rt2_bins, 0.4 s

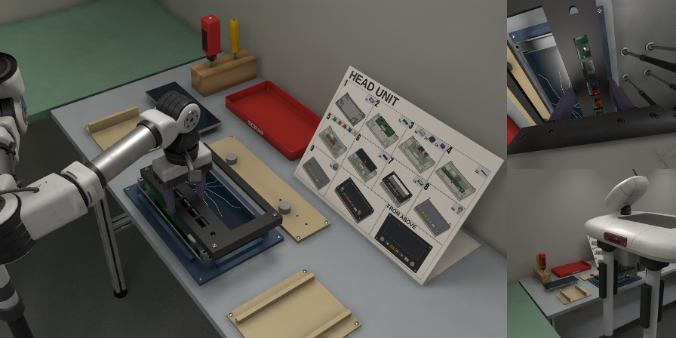R 501 -286 963, 0 1 -100, -100 -1 0, 61. Base. Camera 99 -1079 1804, 45 61 -65, 81 -58 1

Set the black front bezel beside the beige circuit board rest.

0 128 92 129 128 128 128 136 128 128 128
